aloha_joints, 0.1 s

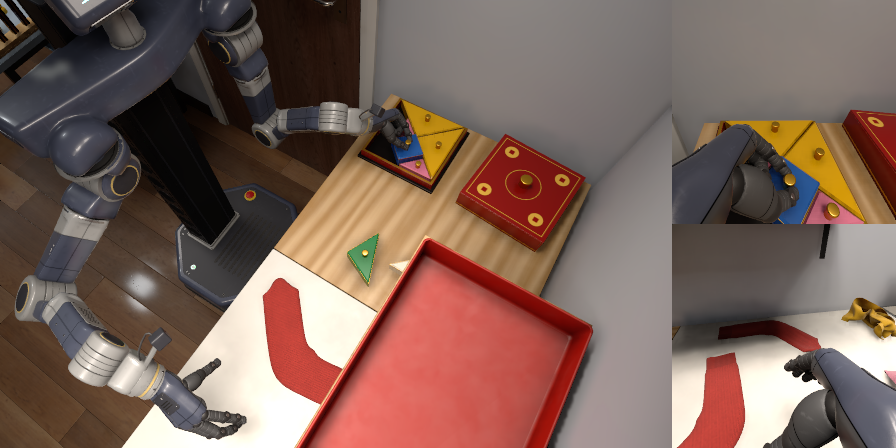R joints 88 63 -63 97 73 -69 38, 500 -422 930, 28 50 -82, 87 -50 0, 96, tips 15 -12 123, 21 106 124, 4 106 125, -13 107 122, -28 104 102. L joints -4 14 0 114 -42 -89 101, 503 315 852, 70 5 -71, 10 -99 3, 4, tips 15 -33 124, 16 -58 125, 6 -44 67, -10 -41 60, -21 -40 54. Torso joints 470. Base. Camera 744 -362 1806, -26 35 -90, 85 53 -4
[-0.074, 0.236, 0.006, 1.987, -0.740, -1.560, 1.768, 0.04, 0.015, -0.033, 0.124, 0.016, -0.058, 0.125, 0.006, -0.044, 0.067, -0.010, -0.041, 0.060, -0.021, -0.040, 0.054, 1.535, 1.105, -1.095, 1.687, 1.270, -1.206, 0.667, 1.00, 0.015, -0.012, 0.123, 0.021, 0.106, 0.124, 0.004, 0.106, 0.125, -0.013, 0.107, 0.122, -0.028, 0.104, 0.102, 0.470, 0.000, 0.000, 0.000]

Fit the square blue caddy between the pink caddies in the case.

[-0.074, 0.209, 0.007, 1.975, -0.740, -1.529, 1.794, 0.00, 0.016, -0.037, 0.123, 0.017, -0.054, 0.124, 0.006, -0.044, 0.068, -0.010, -0.041, 0.060, -0.021, -0.040, 0.054, 1.535, 1.105, -1.095, 1.687, 1.270, -1.206, 0.667, 1.00, 0.015, -0.012, 0.123, 0.021, 0.106, 0.124, 0.004, 0.106, 0.125, -0.013, 0.107, 0.122, -0.028, 0.104, 0.102, 0.470, 0.000, 0.000, 0.000]
